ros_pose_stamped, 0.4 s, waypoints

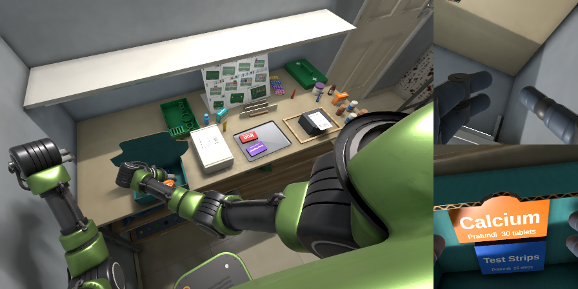R 551 14 852, 20 -3 -98, 17 99 0, 111, tips 0 -65 145, 12 63 146, -12 63 147. L 641 269 1123, 64 -10 -76, -12 97 -22, 25, tips 0 21 145, 12 -20 147, -12 -21 147. Base. Head -28 55. Camera 98 -32 1710, 50 -27 -82, -47 -89 0
right_pose: {position: {x: 0.5506, y: 0.0136, z: 0.8522}, orientation: {x: 0.086, y: 0.991, z: -0.007, w: 0.102}}
right_gripper: {position: 0.1106}
right_thumb: {thumb_x: 0.0000, thumb_y: -0.0646, thumb_z: 0.1454}
right_index: {index_x: 0.0115, index_y: 0.0632, index_z: 0.1464}
right_middle: {middle_x: -0.0115, middle_y: 0.0629, middle_z: 0.1465}
left_pose: {position: {x: 0.6410, y: 0.2689, z: 1.1226}, orientation: {x: -0.096, y: 0.934, z: -0.086, w: 0.334}}
left_gripper: {position: 0.0249}
left_thumb: {thumb_x: 0.0000, thumb_y: 0.0213, thumb_z: 0.1455}
left_index: {index_x: 0.0115, index_y: -0.0205, index_z: 0.1470}
left_middle: {middle_x: -0.0115, middle_y: -0.0209, middle_z: 0.1472}
base: {forward: 0.0000, left: 0.0000, turn_left: 0.000}
head: {pan: -0.484, tilt: 0.962}

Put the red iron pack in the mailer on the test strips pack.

right_pose: {position: {x: 0.5645, y: -0.0233, z: 0.9137}, orientation: {x: 0.049, y: 0.987, z: 0.004, w: 0.151}}
right_gripper: {position: 0.1042}
right_thumb: {thumb_x: 0.0000, thumb_y: -0.0621, thumb_z: 0.1459}
right_index: {index_x: 0.0115, index_y: 0.0607, index_z: 0.1469}
right_middle: {middle_x: -0.0115, middle_y: 0.0609, middle_z: 0.1470}
left_pose: {position: {x: 0.6410, y: 0.2691, z: 1.1226}, orientation: {x: -0.095, y: 0.934, z: -0.085, w: 0.334}}
left_gripper: {position: 0.0250}
left_thumb: {thumb_x: 0.0000, thumb_y: 0.0206, thumb_z: 0.1457}
left_index: {index_x: 0.0115, index_y: -0.0212, index_z: 0.1478}
left_middle: {middle_x: -0.0115, middle_y: -0.0206, middle_z: 0.1471}
